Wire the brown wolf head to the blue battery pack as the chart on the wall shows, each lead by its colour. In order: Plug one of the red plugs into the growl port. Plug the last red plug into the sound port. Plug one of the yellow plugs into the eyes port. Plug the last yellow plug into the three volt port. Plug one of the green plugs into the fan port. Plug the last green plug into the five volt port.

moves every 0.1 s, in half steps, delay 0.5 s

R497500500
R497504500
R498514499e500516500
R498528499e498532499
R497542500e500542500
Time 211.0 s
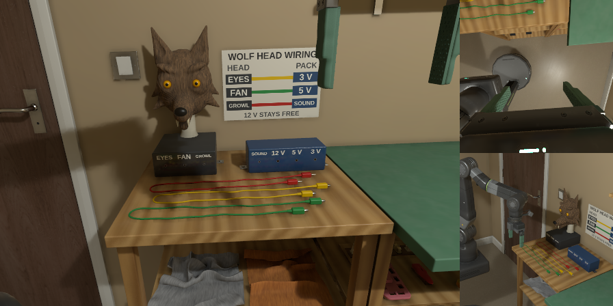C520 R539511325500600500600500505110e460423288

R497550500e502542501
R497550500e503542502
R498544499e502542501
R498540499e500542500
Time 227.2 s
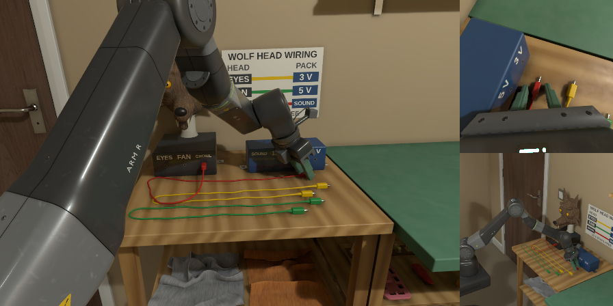C520 R549586432544587523546500411034e479488353

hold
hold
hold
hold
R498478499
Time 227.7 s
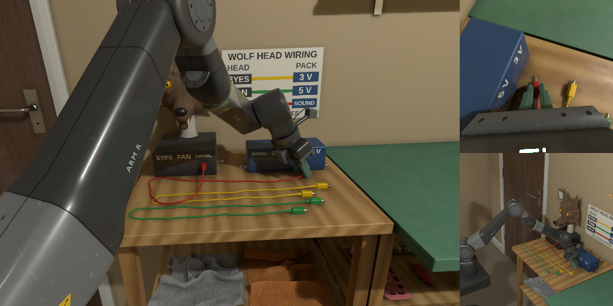C520 R549586432544587523546500411012e479488353

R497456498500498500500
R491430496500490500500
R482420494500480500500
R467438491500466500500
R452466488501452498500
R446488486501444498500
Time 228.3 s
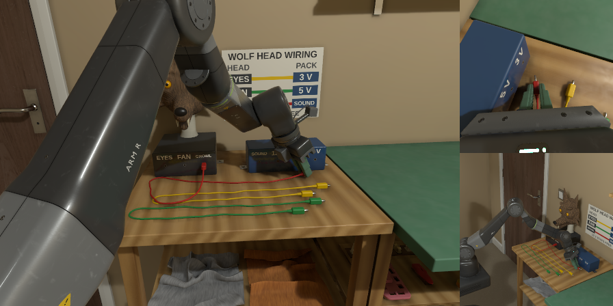C520 R549585432544587523546500411012e479487353

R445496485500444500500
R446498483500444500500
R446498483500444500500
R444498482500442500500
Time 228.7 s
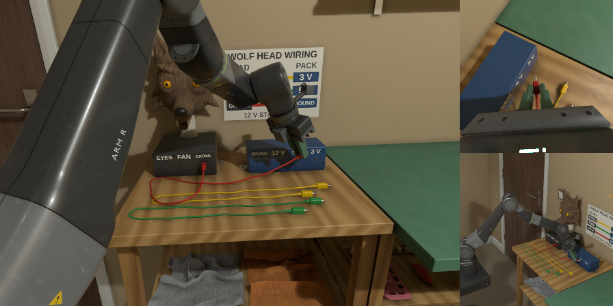C520 R545571431540587530559500419013e476479345

R443500483500444500500
R448504487500448500500
R455512494500454500500
R467528508502466501500
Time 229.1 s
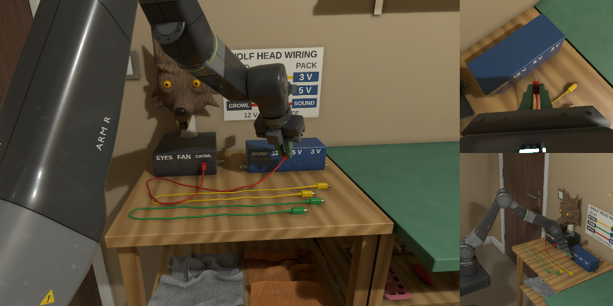C520 R533570428524586545589500454012e473472337

R480538520500480500500
R490536520
R495524514500498500500
R498510506
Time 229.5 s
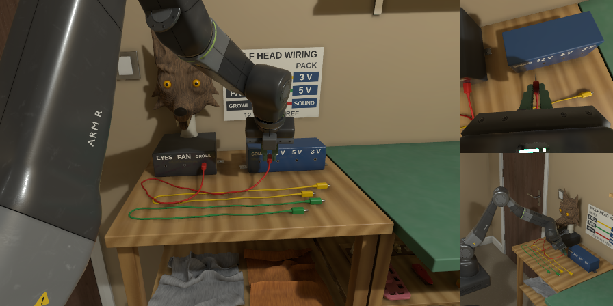C520 R521571425505586551600499492012e472469333

hold
hold
hold
R497498500494500501500
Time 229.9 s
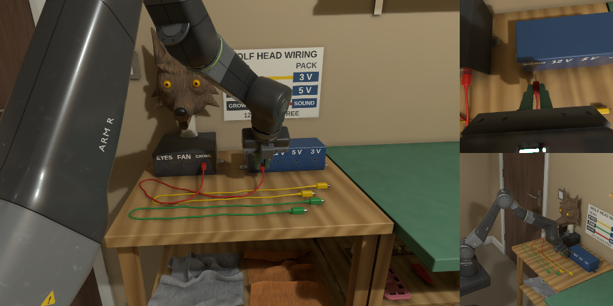C520 R518578429498586551600499505012e474473337

R496496502487500501500
R498498503483500500500
R499496502484500498500
R499496502487500498500
R498496499490500497500
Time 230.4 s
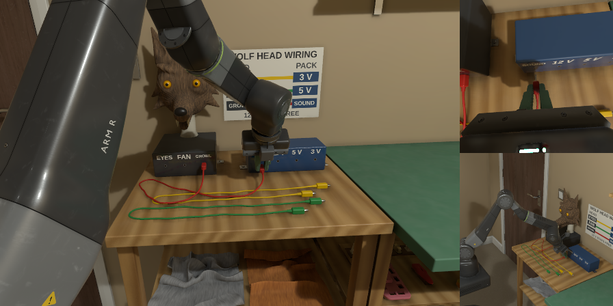C520 R518579430498586551600500505012e475474339

hold
hold
R498498499
R498498503
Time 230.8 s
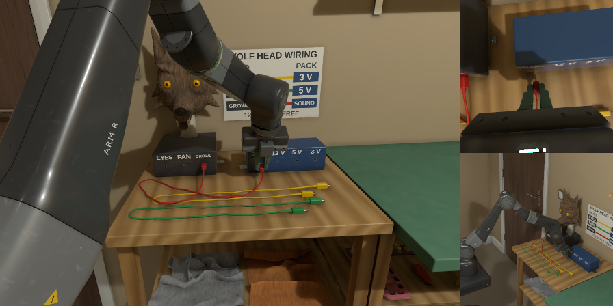C520 R518579431498591542600500505012e474476341

R499500509
R497500510
R497498510
R497496510
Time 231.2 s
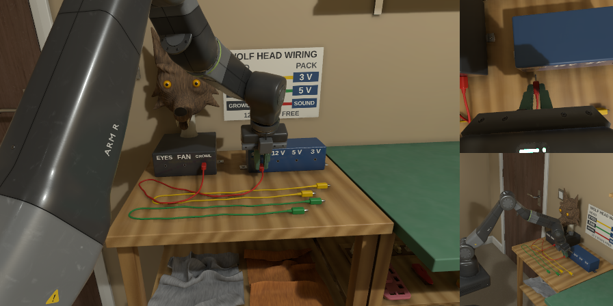C520 R518579431498593537600500505012e474476343

R499498509
R497498510
R498500513
R498500513
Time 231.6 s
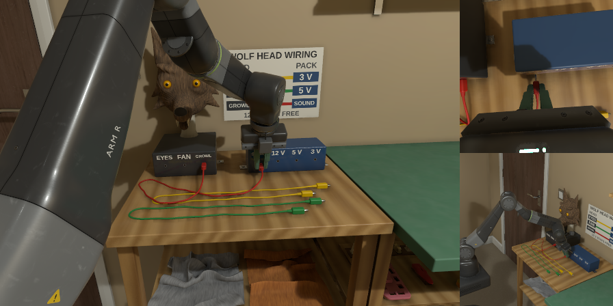C520 R518579433498593537600500505012e474477344

R498500513
R498500516
R498500520
R498500520
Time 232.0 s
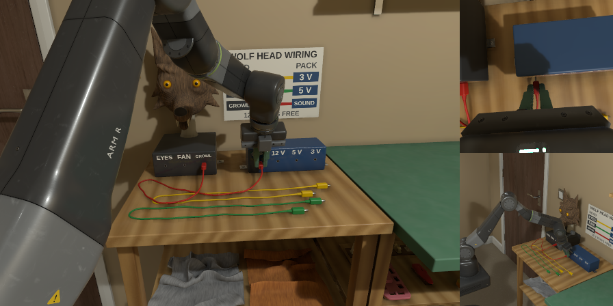C520 R518579435498593537600500505012e474478345

R498500516
R497502515504502501500
hold
hold
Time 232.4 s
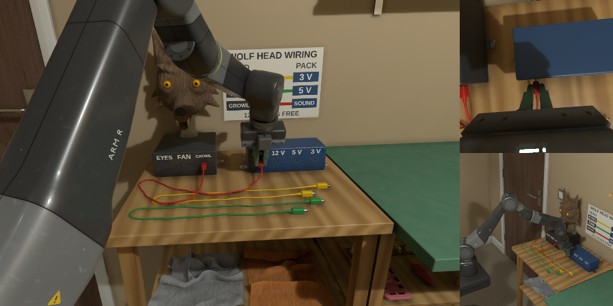C520 R518578436498593536600500505012e474480346

R499502504
R500502497
R499500494
R498500496
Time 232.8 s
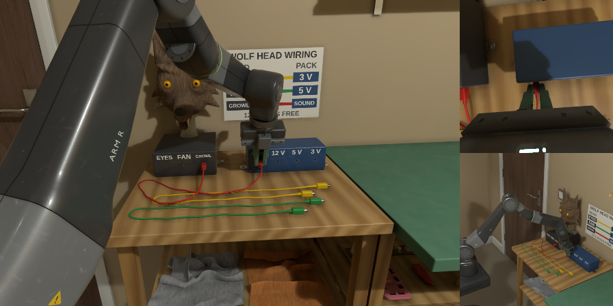C520 R518578437498594535600500505012e474480347

hold
hold
R498500496500500500516
hold
